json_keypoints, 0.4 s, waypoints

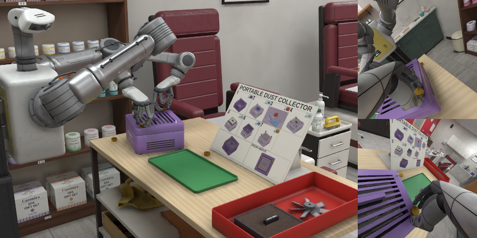R 480 9 136, -1 1 -100, 33 -94 -1, 27, tips 15 29 134, 26 72 135, 6 73 135, -11 45 61. L 665 148 133, 1 -2 -100, 99 -10 1, 18, tips 16 -34 134, 25 -69 135, 6 -68 135, -11 -43 65. Base. Camera -277 -1427 669, 52 80 -31, 84 -55 -1
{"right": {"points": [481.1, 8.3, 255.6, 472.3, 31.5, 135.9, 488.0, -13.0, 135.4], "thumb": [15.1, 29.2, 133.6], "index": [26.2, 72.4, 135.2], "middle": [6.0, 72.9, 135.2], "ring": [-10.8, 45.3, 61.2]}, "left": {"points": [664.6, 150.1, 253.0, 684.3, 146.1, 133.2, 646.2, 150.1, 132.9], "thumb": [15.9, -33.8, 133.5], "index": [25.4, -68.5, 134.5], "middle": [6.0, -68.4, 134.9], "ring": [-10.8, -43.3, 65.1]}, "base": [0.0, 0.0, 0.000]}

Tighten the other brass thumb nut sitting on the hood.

{"right": {"points": [480.9, 7.9, 255.2, 458.5, 16.7, 135.2, 503.3, 0.3, 135.1], "thumb": [15.1, 29.5, 134.6], "index": [25.3, 70.8, 135.7], "middle": [7.1, 71.3, 135.2], "ring": [-10.7, 43.3, 71.4]}, "left": {"points": [663.5, 148.4, 254.4, 670.3, 138.5, 134.4, 657.2, 157.8, 134.3], "thumb": [15.9, -43.9, 130.6], "index": [25.2, -66.3, 133.9], "middle": [7.0, -63.1, 132.9], "ring": [-10.9, -45.0, 61.1]}, "base": [0.0, 0.1, 0.000]}
